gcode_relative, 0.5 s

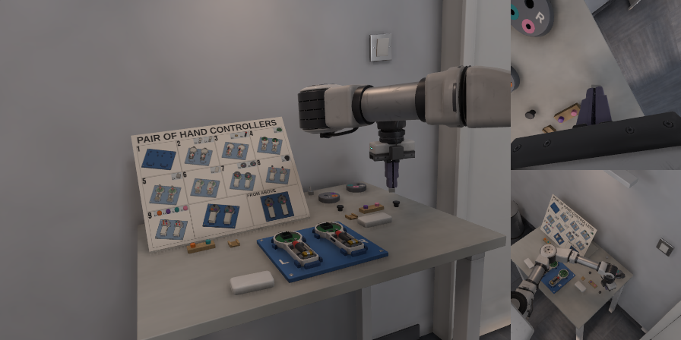R 751 -148 55, 0 0 -100, -31 -95 0, 2. Base. Camera -54 492 361, 93 -28 -23, -31 -95 -9

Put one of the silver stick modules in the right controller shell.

G91 G1 X-49.1 Y117.8 Z24.4 A0.0 B0.0 C14.4 S0.0
